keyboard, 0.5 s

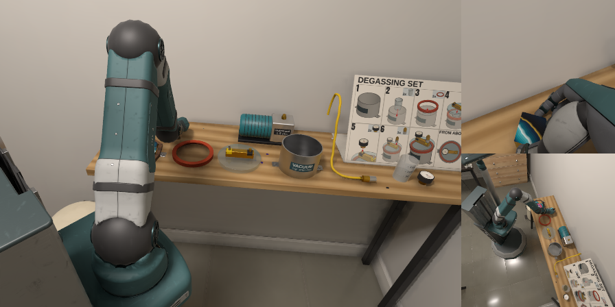R -197 595 940, -53 65 55, 72 0 69, 30, tips 15 15 125, 15 76 126, 7 44 74. Camera 610, 3 59 80, 100 -6 0

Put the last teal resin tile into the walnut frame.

> a1 r1 w2 k10 q9 l12 x15 thumb 0 2 0 middle 0 0 -2
